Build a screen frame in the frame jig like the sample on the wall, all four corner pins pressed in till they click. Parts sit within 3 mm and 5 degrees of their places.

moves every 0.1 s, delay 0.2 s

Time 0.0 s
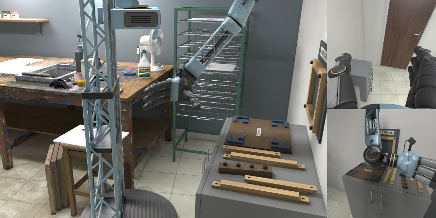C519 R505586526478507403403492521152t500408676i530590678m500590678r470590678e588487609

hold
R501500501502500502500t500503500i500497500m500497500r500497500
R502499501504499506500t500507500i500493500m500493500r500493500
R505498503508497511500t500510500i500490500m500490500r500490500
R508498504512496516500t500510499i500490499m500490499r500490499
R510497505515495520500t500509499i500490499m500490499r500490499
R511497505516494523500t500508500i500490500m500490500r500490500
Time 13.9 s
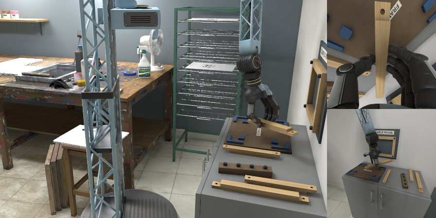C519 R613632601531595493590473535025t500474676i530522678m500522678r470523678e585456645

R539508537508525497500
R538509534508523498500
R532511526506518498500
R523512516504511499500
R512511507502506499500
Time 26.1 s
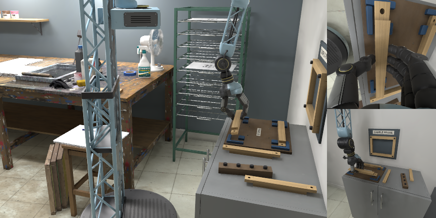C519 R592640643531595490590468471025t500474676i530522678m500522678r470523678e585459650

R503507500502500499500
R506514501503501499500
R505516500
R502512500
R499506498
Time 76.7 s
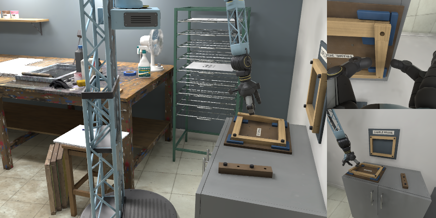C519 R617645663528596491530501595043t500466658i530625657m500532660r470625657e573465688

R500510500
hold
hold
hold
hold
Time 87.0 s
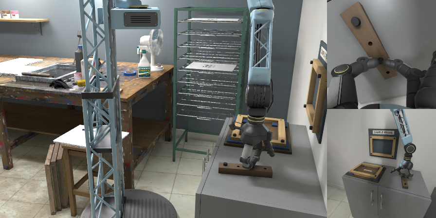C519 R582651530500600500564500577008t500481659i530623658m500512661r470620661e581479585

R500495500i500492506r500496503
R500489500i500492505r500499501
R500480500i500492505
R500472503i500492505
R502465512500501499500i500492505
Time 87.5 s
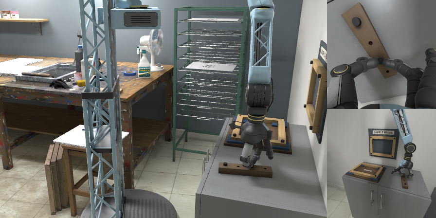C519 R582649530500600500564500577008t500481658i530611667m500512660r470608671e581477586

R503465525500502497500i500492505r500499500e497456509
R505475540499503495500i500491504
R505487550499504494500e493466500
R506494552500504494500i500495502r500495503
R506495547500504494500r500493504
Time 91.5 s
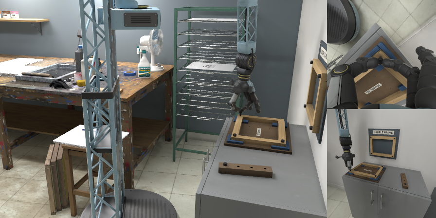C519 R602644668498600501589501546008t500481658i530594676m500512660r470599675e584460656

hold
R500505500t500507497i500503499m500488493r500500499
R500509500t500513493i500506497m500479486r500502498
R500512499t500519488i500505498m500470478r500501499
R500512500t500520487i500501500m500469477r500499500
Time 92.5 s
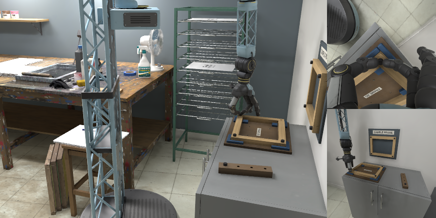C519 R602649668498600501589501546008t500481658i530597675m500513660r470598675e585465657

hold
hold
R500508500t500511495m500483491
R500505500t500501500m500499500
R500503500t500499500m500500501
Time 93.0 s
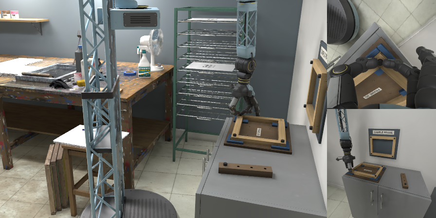C519 R602649668498600501589501545009t500480657i530595676m500512659r470596676e585465657

R499501500m500501500
R500498500t500499500
R500495499t500498500m500502500
R499486498t500495500m500505500
R498475495500500499500t500496501i500510495m500507501r500510495
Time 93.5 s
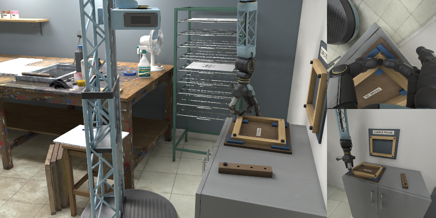C519 R602649668498600501589501546010t500479657i530595676m500513659r470596676e585465657

R494467484499499498500t500498501i500519489r500517491
R489466470498497496500t500501501i500520488r500517490
R483477455498496494500i500518488r500516489
R480489444497495493500i500511492r500513490
R478497439497495493500i500508494r500510492
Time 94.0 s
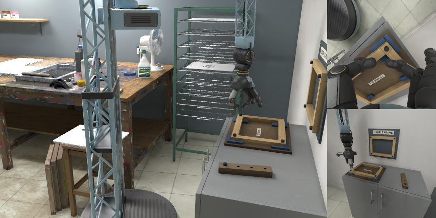C519 R599635660503600500588498548020t500476658i530613666m500520659r470612667e582452656

R478498439497495492500r500506495e500505509
R478498439497495493500i500503497e501511509
R478499439496495493500i500501499e504515502
R479500439497495494500i500501499r500501499e507517490
R479500438497495496500i500504497
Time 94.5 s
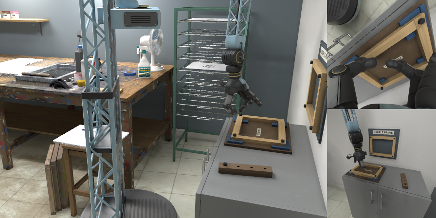C519 R589633632515599497583489555020t500477658i530624658m500520659r470624658e582450657

R479501438498495498500i500503497
R479501438498495499500
R479502438499495500500
R480503438499495501500e506514452
R480504438500495503500e504511449
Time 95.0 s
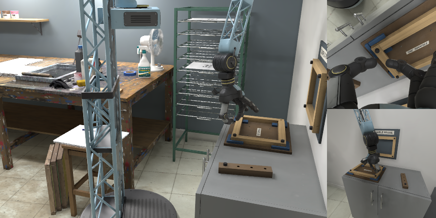C519 R578633598521598495576486564020t500477658i530625657m500520659r470624657e586458645

R480504439500495505500e500508443
R480504438500495506500e497504439
R480505438501495507500e494504439
R480505438501495508500
R481506439501495508500
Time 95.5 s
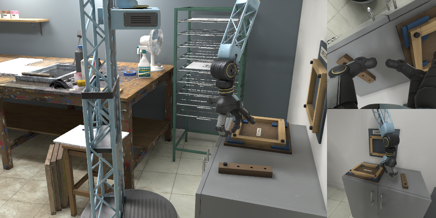C519 R568635566515599497570491571020t500477658i530625656m500520659r470625657e587463617

R482507442501495508500
R484508448501496507500e489510459
R488511463500497505500e494514476
R493512479500498503500e497515486
R497508492e499509494
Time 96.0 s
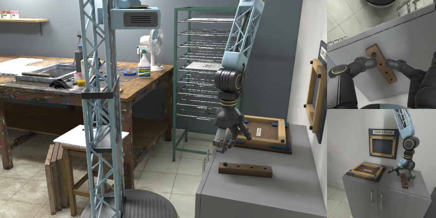C519 R558639538502600500564498576020t500477658i530625656m500520659r470625657e582466589

R499503497e500504499
R500501500499500500500e501501502
hold
hold
R500509501
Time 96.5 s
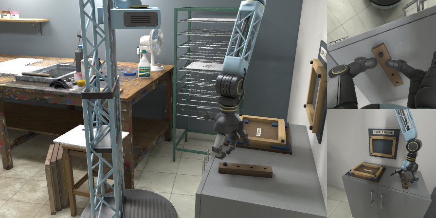C519 R557642534500600500563500577020t500477658i530625656m500520659r470625657e581470585

R501518501
R501523501
R501520499
R500512500
hold
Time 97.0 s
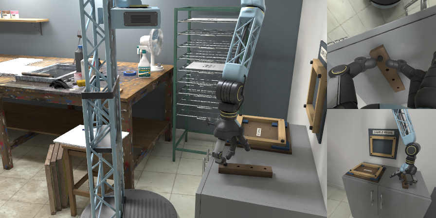C519 R557648534500600500563500577020t500477658i530625656m500520659r470625657e581476584

hold
hold
Rt500502500m500499501
Rt500505500m500496501
hold
Rt500504500m500495500
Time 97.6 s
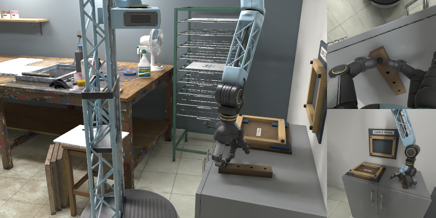C519 R557651534500600500564500577019t500478658i530625656m500520660r470625657e581478584

Rt500504500m500495500
Rt500498500m500495500
Rm500495500
Rt500501499i500499501m500497498r500499501
Rt500504498i500494505m500497497r500495505
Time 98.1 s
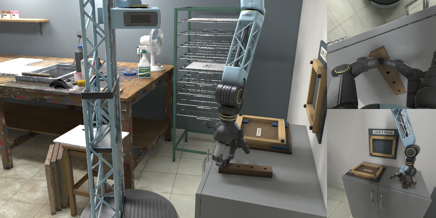C519 R557651534500600500564500577009t500482658i530625656m500514661r470625657e581478584

Ri500493506r500493506
R500499500t500505498i500493506m500496498r500493506
R500496500t500505498i500492506m500494497r500492506
R500490500t500505498i500492506m500493497r500492506
R499481500t500506497i500492506m500492496r500492506
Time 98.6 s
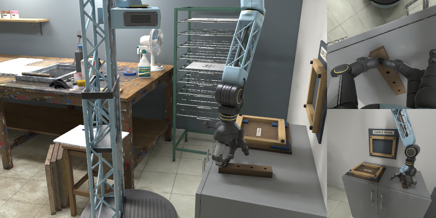C519 R557651534500600500564500577008t500481658i530619662m500513660r470619662e581478584

R500473501i500492505r500492505
R506466508500500499500i500492505r500493505
R514465518500499498500i500492505r500495503
R525473533499499495500i500492505r500495503
R534485545498499493500i500493504r500499500e509482542
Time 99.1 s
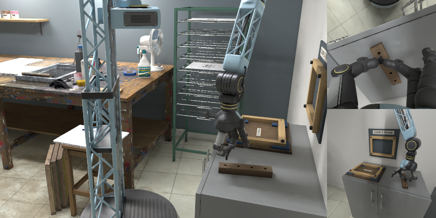C519 R559638536501600500563499577008t500482658i530606671m500513660r470607671e581468586

R539493551498499493500i500496502r500498501e512491553
R540495552498498493500r500498501e511495556
R539495551498498492500i500499500r500496502
R539495550498499492500
R539495550498499493500i500498501r500497501
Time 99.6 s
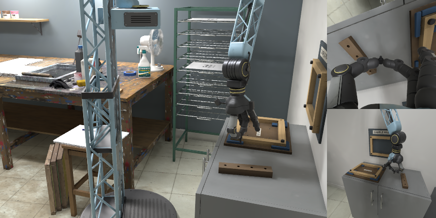C519 R577632559513599497561495579008t500482658i530599675m500513660r470602673e585459608

R540496551498498495500i500497501r500497501
R540497551499498496500
R541497550499498497500r500496501
R540499550
R540500551
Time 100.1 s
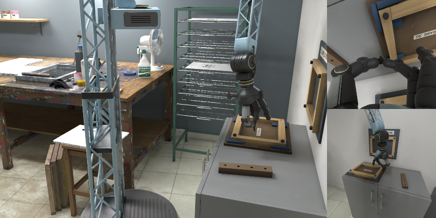C519 R597629585523597494559491580008t500482658i530595676m500513660r470597675e586455633

R540500550501499501500
R541501549501498502500
R539502546501498504500
R536503545501498505500
R536502541502499505500
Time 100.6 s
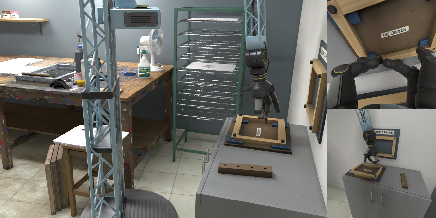C519 R618630610521598494557492582008t500482658i530595676m500513660r470594676e584451642

R534503538502499505500e502509445
R534503538502499506500e503518457
R536504544503498507500e504527469
R539505548503498507500e505535478
R538507546503499507500
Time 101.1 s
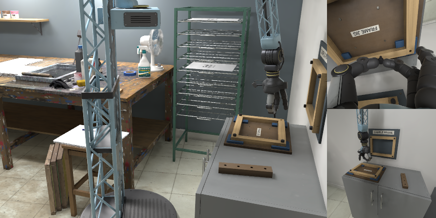C519 R635632631511599496556497583008t500482658i530595676m500513660r470594676e586453621

R533509540502499506500
R523512529502499504500
R514513518501499502500
R506509506
hold
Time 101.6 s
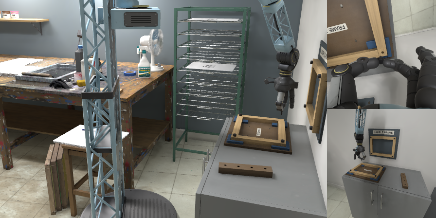C519 R650635650500600499554500584008t500482658i530595676m500513660r470594676e588472617

hold
hold
R500505499501500501500
R499510498501500502500
R499512498501500502500
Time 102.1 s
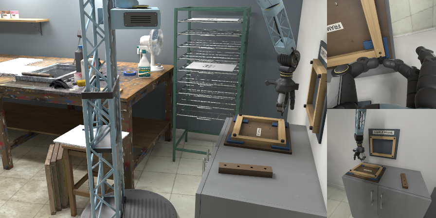C519 R652638652500600500554500584008t500482658i530595676m500513660r470594676e589476618

R500510500
R500508500
R500507500
R500508500
R500508500
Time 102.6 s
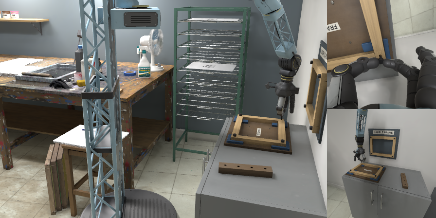C519 R651643652498600501554501584008t500482658i530595676m500513660r470594676e589482617

R500506500
hold
hold
hold
R499505500t500510495i500505498m500485492r500505498
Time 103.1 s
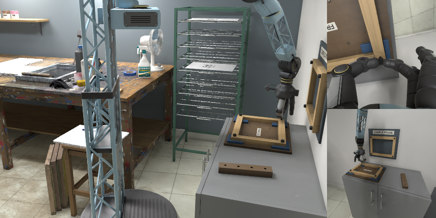C519 R652645652498600501554500584008t500482658i530595676m500513660r470594676e589485618

R499509500t500516490i500506497m500475484r500506498
R499512500t500520487i500503499m500470478r500503499
R500511500i500499500r500499501
R500512500t500520487i500497502m500469478r500496502
R500513501i500496502
R500512501
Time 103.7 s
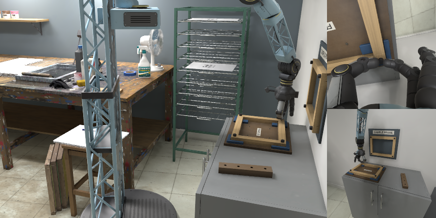C519 R652648651498600501554500584008t500482658i530599674m500514660r470599674e589487618

R500514501
R500515501
hold
hold
R499509501t500516492m500476486r500499500
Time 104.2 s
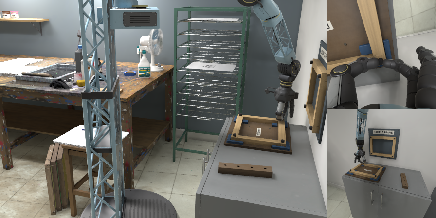C519 R652649651498600501554500584009t500481657i530595676m500513659r470596676e589489619

R499505501t500506497m500491496
R499503501t500499500m500499500r500501500
R499501500m500501500r500501500
R499499500t500499500
R499495500t500498500m500502500
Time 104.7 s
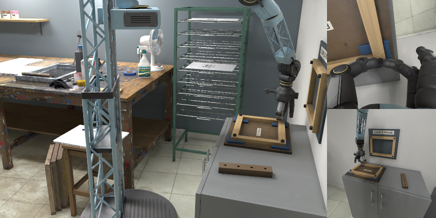C519 R652649652498600501554501584009t500480657i530595676m500513659r470596676e589488619

R500484500t500496500m500504500
R499473499t500493500i500510495m500509500r500509495
R492461497500500499500t500491501i500517491m500512501r500517490e498458490
R483455493500500498500t500488502i500517490m500513501r500519489
R470459487500500496500t500488502i500515490m500513501r500518488
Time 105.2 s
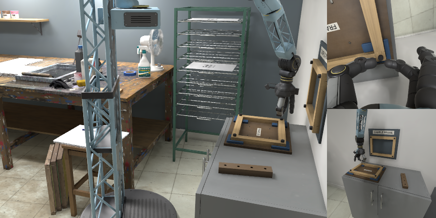C519 R651642651498600501554500584020t500476657i530600674m500519659r470600674e589482618

R458468482499500495500t500488507i500511492m500512505r500513490
R448476479499500494500t500488511i500511491m500512510
R445478477499500493500t500489514m500512514r500505496
R449482478499501493500t500489512m500508512r500504496
R458486482499501495500t500489508i500504496m500510509r500503497
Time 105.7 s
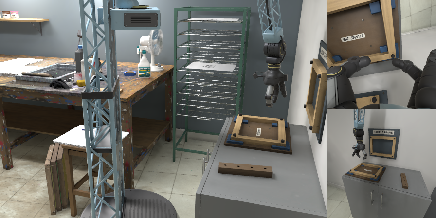C519 R633624643508600500554495584057t500459666i530621661m500539667r470621660e585452618

R464489486499500496500t500489504i500504496m500511505
R463489484499500496500t500489501i500504496m500512502e489484553
R456486481499500494500t500489499i500505496m500512500e488487551
R452483479499500493500t500488499m500511499e487490548
R450483478499500493500t500488500i500503497m500512500e488496545
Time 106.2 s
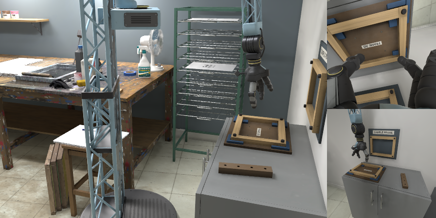C519 R612617634518598500554490584091t500441677i530621660m500555678r470625657e579435644

R453484479499500493500t500487500m500512500e490500538
R462488483498500495500t500487500m500512500e494503526
R474492489498500497500t500486500m500511500
R488497495499500498500t500488500m500511500
R496500498t500487500m500511500
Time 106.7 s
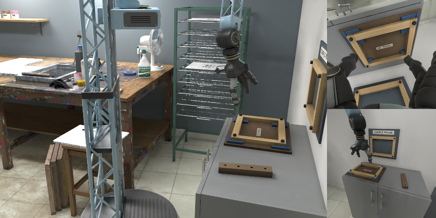C519 R591609625529596499552485584122t500426676i530625657m500572678r470625657e574432663

Rt500492501m500511500
Rm500508500
Rt500496500
hold
Rt500498499
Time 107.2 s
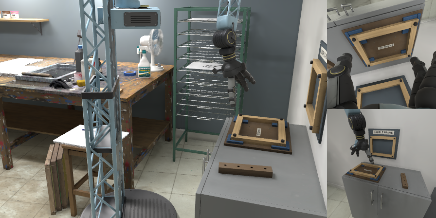C519 R588608623531595499552484584152t500410677i530625657m500589678r470625657e573433665

hold
hold
hold
hold
hold
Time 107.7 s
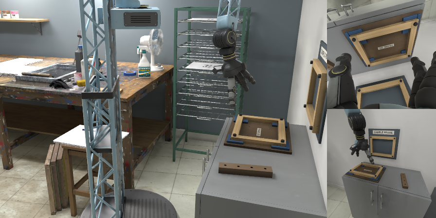C519 R588608623531595499552484584152t500408676i530625657m500591678r470625657e573433665

hold
hold
hold
hold
hold
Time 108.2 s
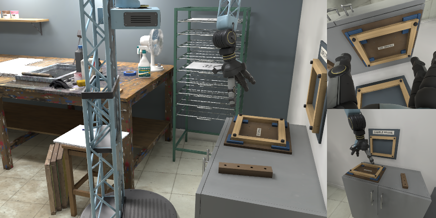C519 R588608623531595499552484584152t500407676i530625657m500591678r470625657e573433665

done
